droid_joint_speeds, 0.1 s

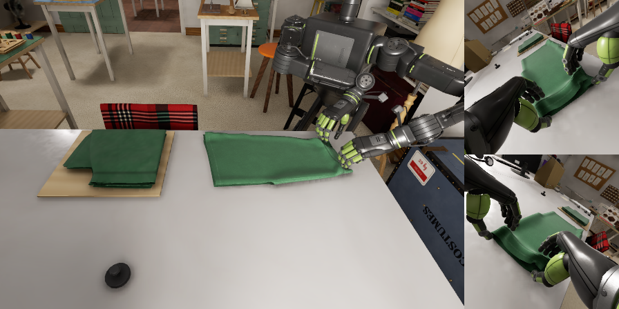R joints 85 -23 -99 91 -137 110 -48, 372 197 48, 25 11 -96, 92 -34 20, 43, tips 15 18 124, 21 76 126, 4 76 125, -13 77 122, -28 79 109. L joints 61 80 -68 104 119 -47 -36, 441 299 46, -2 -26 -97, -68 72 -18, 43, tips 15 -18 124, 21 -76 125, 4 -76 125, -13 -77 122, -27 -79 109. Torso joints 269. Base. Camera 1202 419 618, -58 -49 -66, -67 75 3

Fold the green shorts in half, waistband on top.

[-0.17, 0.05, -0.05, 0.02, -0.21, -0.07, -0.19, 0.55, 0.000, 0.000, 0.000, 0.000, 0.000, 0.000, 0.000, 0.000, 0.000, 0.000, 0.000, 0.000, 0.000, 0.000, 0.000, -0.07, -0.04, -0.05, -0.04, 0.00, 0.09, -0.08, 0.55, 0.000, 0.000, 0.000, 0.000, 0.000, 0.000, 0.000, 0.000, 0.000, 0.000, 0.000, 0.000, 0.000, 0.000, 0.000, 0.004, 0.000, 0.000, 0.00]
